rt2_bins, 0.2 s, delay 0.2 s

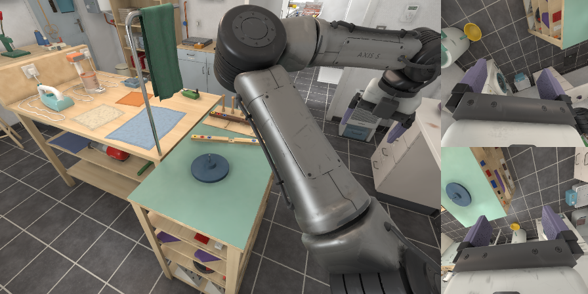R 38 -607 421, 7 -12 -99, -97 20 -10, 94. L 528 -4 425, 5 -18 -98, -52 -84 13, 94. Base. Head -66 40. Camera 195 -77 706, 32 -70 -65, -91 -41 0

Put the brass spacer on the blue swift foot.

0 128 128 142 128 128 128 0 128 128 142 128 128 128 0 128 128 128 128 128
